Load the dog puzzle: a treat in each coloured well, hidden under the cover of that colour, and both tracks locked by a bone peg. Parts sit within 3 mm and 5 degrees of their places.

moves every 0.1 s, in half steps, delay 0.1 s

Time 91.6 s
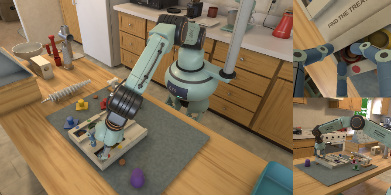C538 R466640354461591512587541473033t500476646i521512647m479512647e526557422

R500492498498494496500t500488501i510506500m490506500
R499484494495488493500
R499486490490480487500t500491500
R500496484488470483500
R500502478484462484500
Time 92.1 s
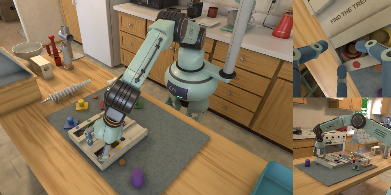C538 R466638353465594505591535479054t500464647i530517647m470517647e525554424

R499504476482460484500
R502506480482462484500
R500506482483466488500
R499508488485476492500
R499510494489484495500
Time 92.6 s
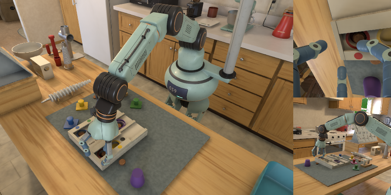C538 R466639346481596481597521509056t500464647i531518647m469518647e521550429

R500516498
R500520500
R500516500
R500506502
hold
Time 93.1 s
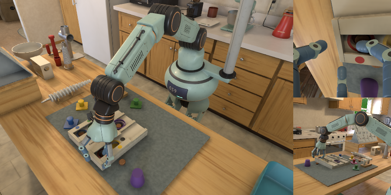C538 R466642345485596475597519515055t500464647i530517646m469518647e519551429

R498504500i503501501
R496502498
R494502499
R494502497i504501501
hold
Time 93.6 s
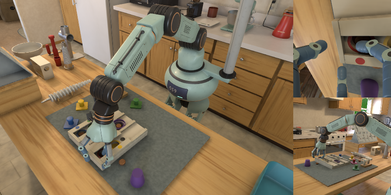C538 R466643345485596475597519514055t500464647i529517646m469518647e518552429

R496502498
R494502499i504502501
R494504499
R494504499
R494504499
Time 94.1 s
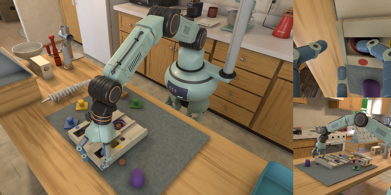C538 R465643345485596475597519514056t500464647i531518646m469518647e518553429

R494500497
R496488496i504501501
R498474496
R501466494i500499500
R505472491i498499500
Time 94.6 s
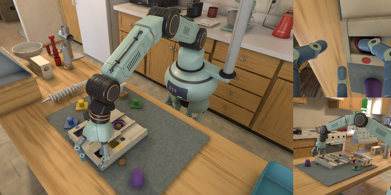C538 R463640344485596475597519514058t500464647i534519647m469518647e518553429

R503484494i497499499
hold
hold
hold
R504492500500506498500t500501500i499499500m501500500
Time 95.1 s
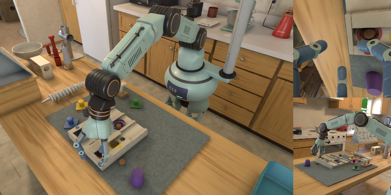C538 R464636343485596475597519514056t500464647i531518646m469518647e519552429

R506486499499514494500
R508488501499524490500
R510494503499534488500
R514496502498542486500
R518498502500546484500
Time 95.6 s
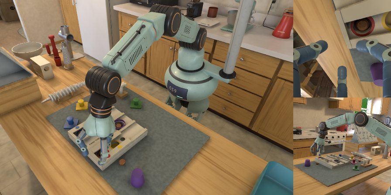C538 R466634343487596477599512493055t500465647i530517646m469518647e519551429

R521498504500550484500
R521500504500550484500
R521500504500550486500
R523502503502552486500
R523502503502550486500
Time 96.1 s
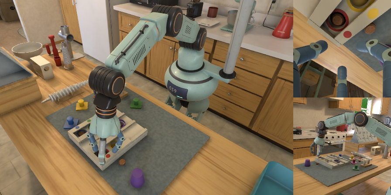C538 R472633344491598482586499448054t500465647i530517646m469518647e521551428

R523502503502550486500
R523502503503552488500
R523504505503552488500
R523504503505550487500
R523504503505550489500
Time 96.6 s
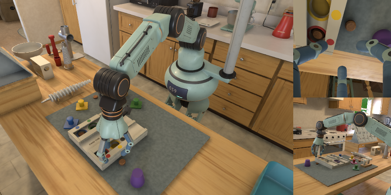C538 R478634345496599488551492414054t500465647i530517646m469518647e522552427

R521506504505550489500
R521506504505552489500
R518508502505552491500
R518508502505550491500
R514506502505544493500
